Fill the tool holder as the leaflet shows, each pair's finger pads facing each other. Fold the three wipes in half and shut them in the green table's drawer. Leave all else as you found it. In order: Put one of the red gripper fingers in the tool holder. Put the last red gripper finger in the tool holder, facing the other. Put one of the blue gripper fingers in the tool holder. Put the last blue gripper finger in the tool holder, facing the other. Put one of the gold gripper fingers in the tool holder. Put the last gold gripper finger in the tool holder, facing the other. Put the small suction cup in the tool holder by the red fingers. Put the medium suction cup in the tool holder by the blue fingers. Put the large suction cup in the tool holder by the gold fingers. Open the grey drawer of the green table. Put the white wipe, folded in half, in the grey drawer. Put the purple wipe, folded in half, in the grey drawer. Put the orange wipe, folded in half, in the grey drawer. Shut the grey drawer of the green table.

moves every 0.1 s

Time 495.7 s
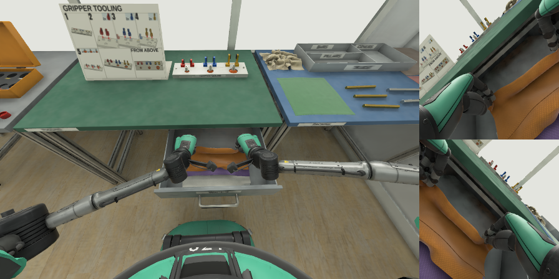C555 R533632329499595530480470593000t514546625i524552626m504555624r487547622l472548609e613557266 L483632327499595530491530405000t514452621i522449626m504447625r487453621l473451609e404587249 E497546

R500489494495500500500 L500488495495500500500
R501489495494500500500 L500488494495500500500
R500489495494500500500 L500489494494500500500
R500489494494500499500 L501489494494500500500
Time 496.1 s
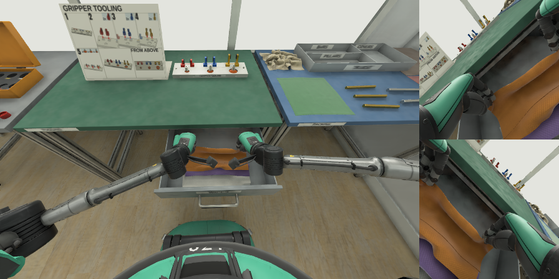C555 R534627326499598521480479596000t514546625i524552626m504555624r487547622l472548609e615553265 L483627324499598522491522403000t514452621i522449626m504447625r487453621l473451609e404586250 E497546

R500490493494500499500 L501489494494500500500e498496507
R501490494494500500500 L501489493494500499500
R500490494494500500500 L500490493494500500500
R500489494494500500500 L500489493494500500500
